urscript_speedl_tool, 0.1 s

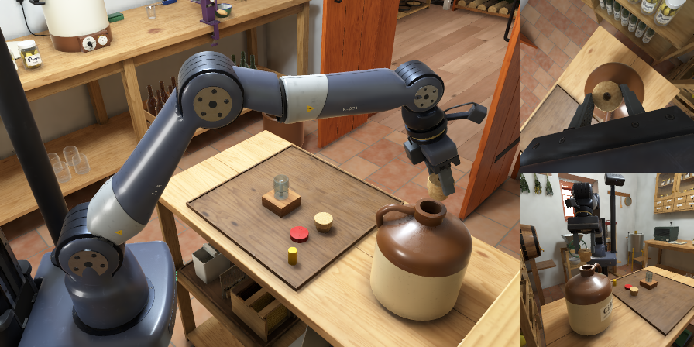R 330 536 705, 38 92 7, 15 1 -99, 48. Base. Camera 855, -2 58 81, 100 4 0

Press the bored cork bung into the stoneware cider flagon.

speedl(in_tool([-0.040, 0.000, 0.033, 0.00, 0.00, 0.00]), a=5)
rq_move(168)
set_base([0.000, 0.000, 0.00])
